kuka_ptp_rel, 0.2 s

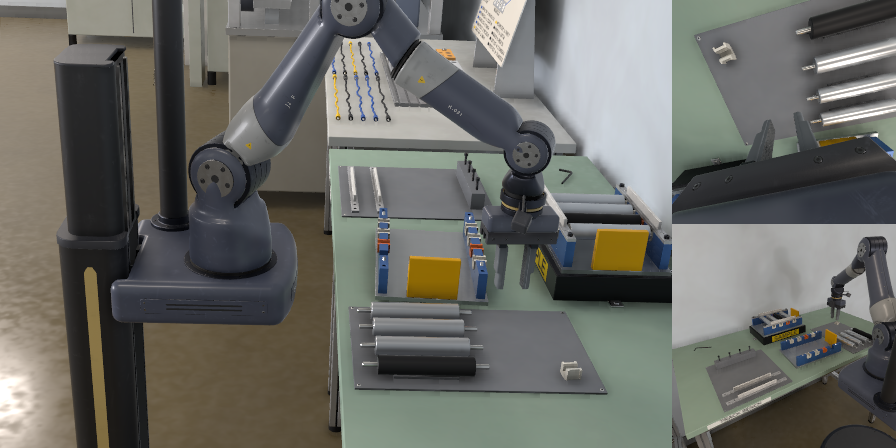R joints 20 40 79 0 61 66, 523 -167 108, 0 0 -100, -100 -6 0, 30. Torso joints 523. Base. Camera 181 -1448 756, 4 92 -40, 100 -3 4

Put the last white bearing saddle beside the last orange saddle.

PTP_REL {A1 2.77, A2 5.62, A3 -10.06, A4 -0.02, A5 4.87, A6 -4.11}
